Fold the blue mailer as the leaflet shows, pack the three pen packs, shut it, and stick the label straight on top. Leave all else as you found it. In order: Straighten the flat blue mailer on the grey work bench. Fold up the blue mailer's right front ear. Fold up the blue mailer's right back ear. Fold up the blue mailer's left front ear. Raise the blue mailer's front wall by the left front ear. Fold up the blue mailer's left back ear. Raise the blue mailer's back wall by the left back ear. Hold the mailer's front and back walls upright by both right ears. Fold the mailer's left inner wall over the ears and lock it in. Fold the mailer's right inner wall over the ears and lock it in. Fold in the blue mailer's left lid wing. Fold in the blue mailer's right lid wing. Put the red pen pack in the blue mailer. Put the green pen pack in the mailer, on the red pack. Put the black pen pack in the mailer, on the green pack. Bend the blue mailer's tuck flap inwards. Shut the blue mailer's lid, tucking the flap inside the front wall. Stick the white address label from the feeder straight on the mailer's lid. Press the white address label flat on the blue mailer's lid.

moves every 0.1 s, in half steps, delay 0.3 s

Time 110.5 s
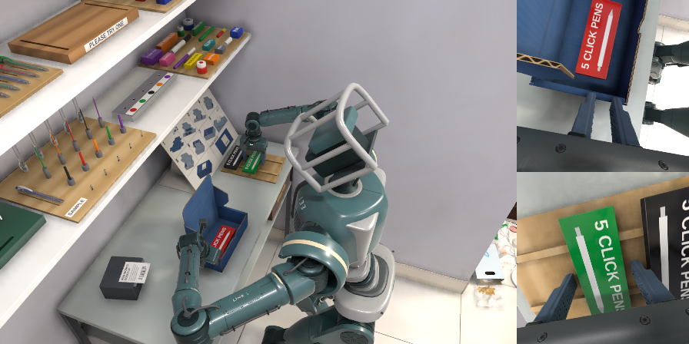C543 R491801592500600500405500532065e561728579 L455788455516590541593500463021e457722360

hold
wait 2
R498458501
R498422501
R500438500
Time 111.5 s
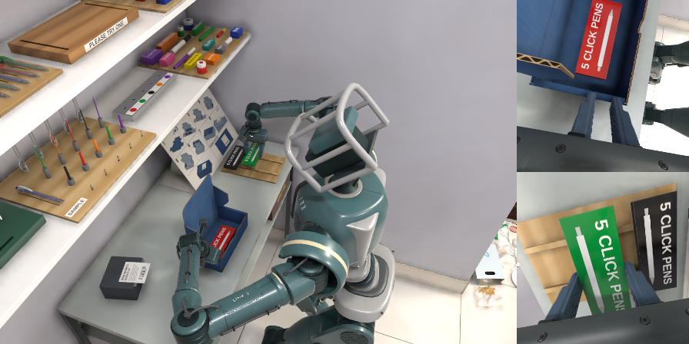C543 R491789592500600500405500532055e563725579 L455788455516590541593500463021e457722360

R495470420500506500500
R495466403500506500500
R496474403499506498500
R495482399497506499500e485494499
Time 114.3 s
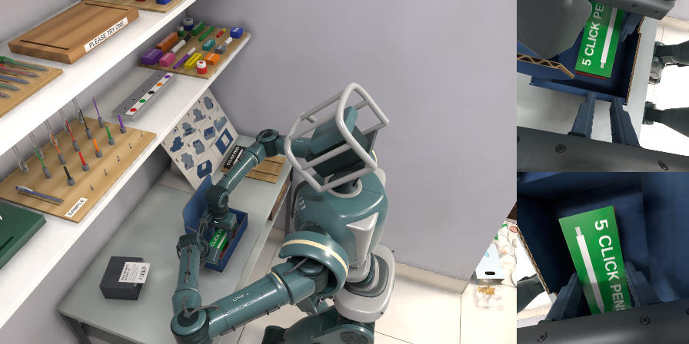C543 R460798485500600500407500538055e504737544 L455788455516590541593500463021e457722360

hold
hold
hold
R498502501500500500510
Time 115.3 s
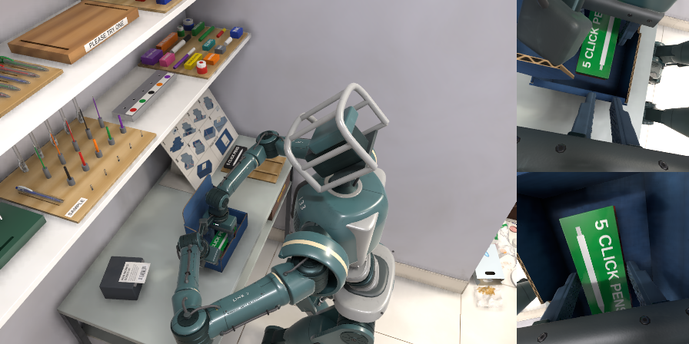C543 R460800485500600500407500538063e505738544 L455788455516590541593500463021e457722360

R543428505
R564452522499500498511
R573474549e547480561
R565490573
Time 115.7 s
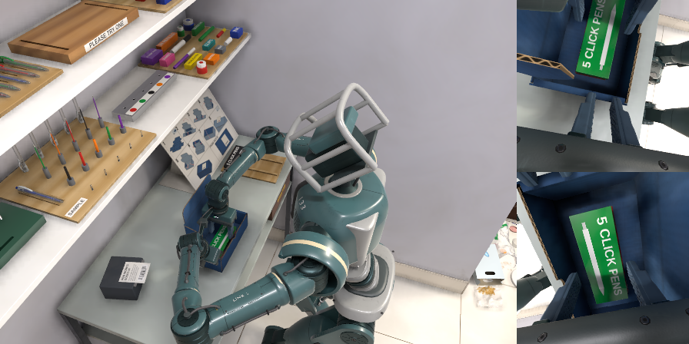C543 R463787485499600500407499538063e506731547 L455788455516590541593500463021e457722360

R553498591
R543500599
R537500601
R529500602
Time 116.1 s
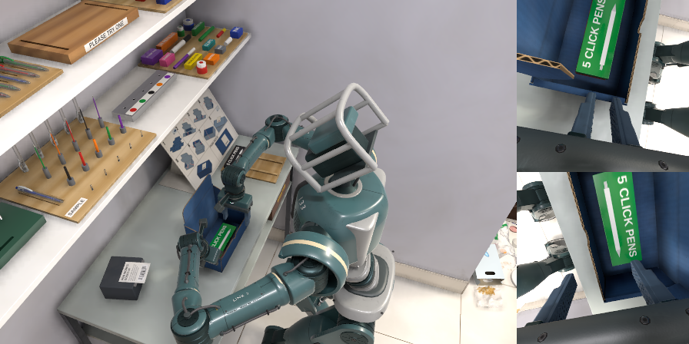C543 R478781497499600500407499538074e519728562 L455788455516590541593500463021e457722360

R517502605
R503502606502500499500
R490502607
R481504606
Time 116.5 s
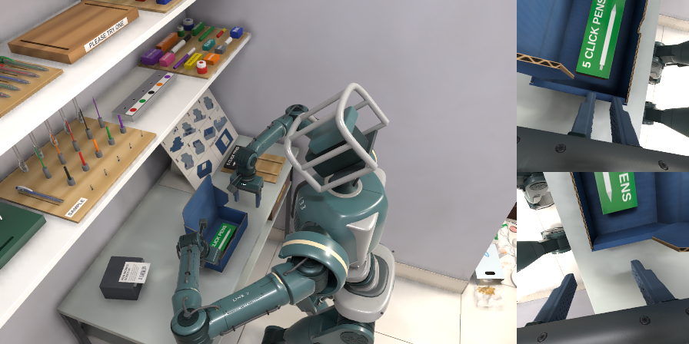C543 R486781518500600499407500538074e538727574 L455788455516590541593500463021e457722360

R478504608e537486511
R477504606
R477502606
R477504606
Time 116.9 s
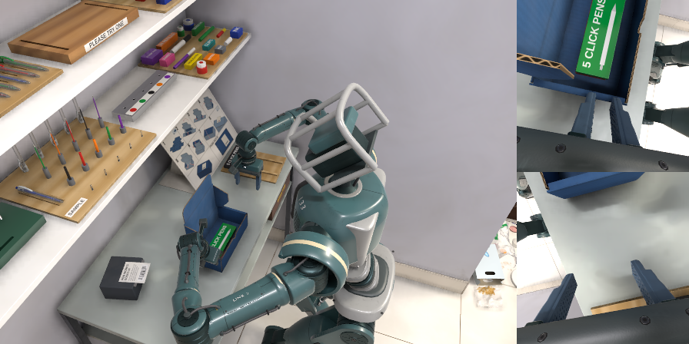C543 R484781541500600500407500538074e549725577 L455788455516590541593500463021e457722360

R477504606
R478504603
R477506606
R476508604502502499500
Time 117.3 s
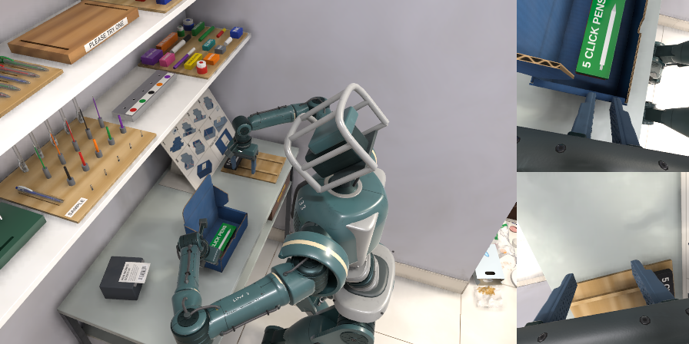C543 R480781564500600499407500538074e552724578 L455788455516590541593500463021e457722360

R475512602502504499500
R477518601503506501500
R478524603503508501500e451502485
R482520580500508500500
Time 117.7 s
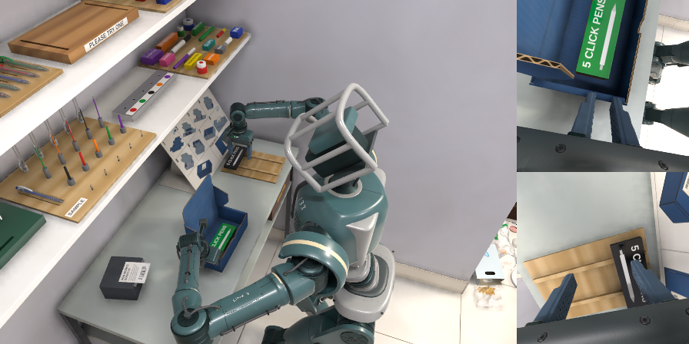C543 R475782587500600499408501539074e547725577 L455788455516590541593500463021e457722360

R487510537
hold
R496502500
R498502501502500499500
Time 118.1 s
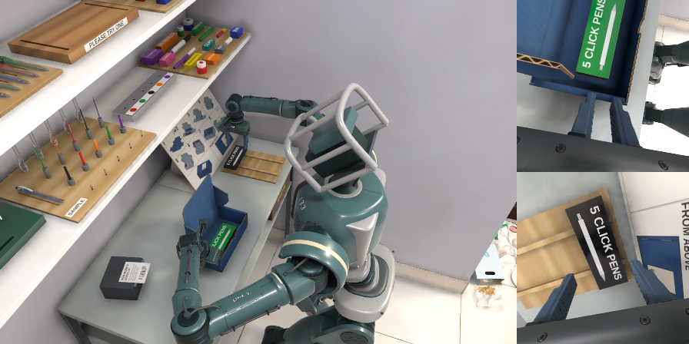C543 R472786605500600499410501543074e538726574 L455788455516590541593500463021e457722360

R495522498502504499500
R493558492500512500500
R492570490500512500500
R494550496
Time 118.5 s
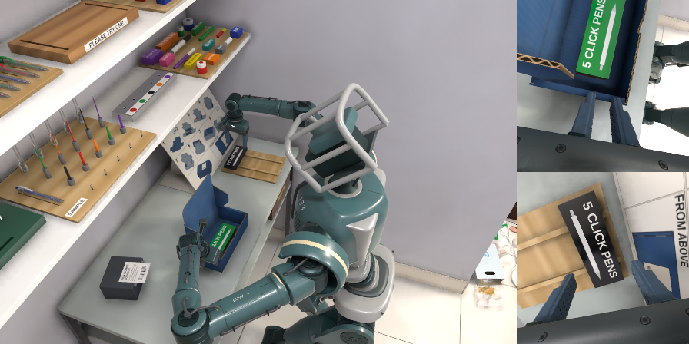C543 R472786606500600500410500544074e538726574 L455788455516590541593500463021e457722360

R496530500500502500500
R497522499
R500518500
hold
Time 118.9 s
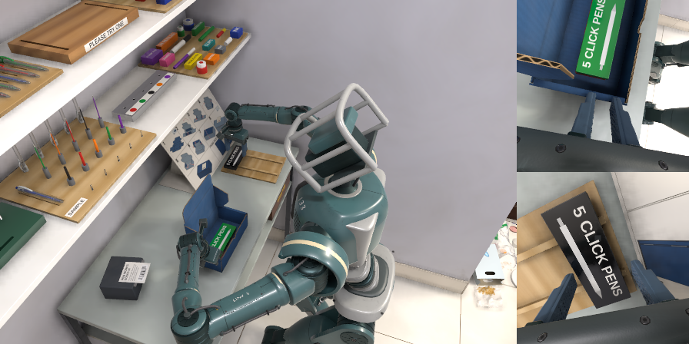C543 R471798604500600500413500549074e536731572 L455788455516590541593500463021e457722360

R498504501
R497502499500500500477
hold
hold
